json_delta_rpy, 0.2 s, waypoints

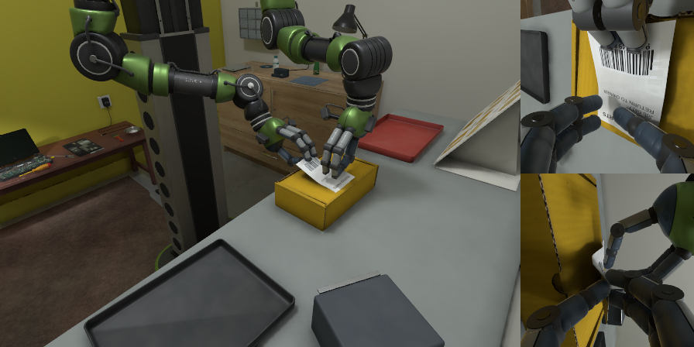R 444 -23 98, 98 -3 -22, 22 -1 98, 0, tips 0 -6 144, 12 6 146, -12 5 146. L 522 -34 96, -2 -57 -82, 3 82 -57, 11, tips 0 15 146, 12 -13 146, -12 -13 146. Base. Camera 794 -556 435, -59 62 -52, 74 68 -3

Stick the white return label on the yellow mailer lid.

{"right": {"position": {"x": -0.4, "y": 0.2, "z": 0.2}, "thumb": {"thumb_x": 0.0, "thumb_y": 12.0, "thumb_z": -5.9}, "index": {"index_x": 0.0, "index_y": -12.0, "index_z": -6.0}, "middle": {"middle_x": 0.0, "middle_y": -13.9, "middle_z": -6.9}}, "left": {"position": {"x": -9.5, "y": -0.2, "z": -10.2}, "rotation": {"roll": -0.1, "pitch": 0.0, "yaw": -0.1}, "thumb": {"thumb_x": 0.0, "thumb_y": 0.3, "thumb_z": -0.7}, "index": {"index_x": 0.0, "index_y": -0.3, "index_z": 0.5}, "middle": {"middle_x": 0.0, "middle_y": -0.7, "middle_z": 0.0}}}
